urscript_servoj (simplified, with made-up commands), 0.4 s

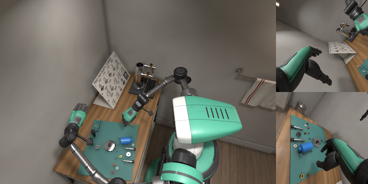R joints 86 73 -89 131 75 -44 -3, 421 -133 937, 18 -1 -98, 47 88 8, 21, tips 15 22 124, 15 72 126, 6 44 74, -10 40 66, -21 39 60. L joints 82 25 -43 65 108 -67 -73, 643 31 1162, 42 -50 -76, 14 86 -49, 96, tips 15 12 123, 21 -106 124, 4 -106 125, -13 -107 122, -28 -104 102. Torso joints 253. Base. Camera 169 501 2084, 18 -62 -76, -95 -30 2
right: servoj([1.5097, 1.2812, -1.5484, 2.2942, 1.3100, -0.7653, -0.0560])
right: rq_move(199)
right: set_thumb([0.015, 0.022, 0.124])
right: set_index([0.015, 0.072, 0.126])
right: set_middle([0.006, 0.044, 0.074])
right: set_ring([-0.010, 0.040, 0.066])
right: set_little([-0.021, 0.039, 0.060])
left: servoj([1.4242, 0.4353, -0.7449, 1.1410, 1.8905, -1.1608, -1.2700])
left: rq_move(0)
left: set_thumb([0.015, 0.012, 0.123])
left: set_index([0.021, -0.106, 0.124])
left: set_middle([0.004, -0.106, 0.125])
left: set_ring([-0.013, -0.107, 0.122])
left: set_little([-0.028, -0.104, 0.102])
set_torso([0.253])
set_base([0.000, 0.000, 0.0000])

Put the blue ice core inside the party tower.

right: servoj([1.5042, 1.2342, -1.6390, 2.2392, 1.5007, -0.6859, -0.5193])
right: set_thumb([0.015, 0.021, 0.124])
right: set_middle([0.007, 0.044, 0.074])
right: set_little([-0.021, 0.039, 0.059])
left: servoj([1.4246, 0.4348, -0.7450, 1.1397, 1.8905, -1.1612, -1.2705])
set_base([0.000, 0.000, 0.0001])
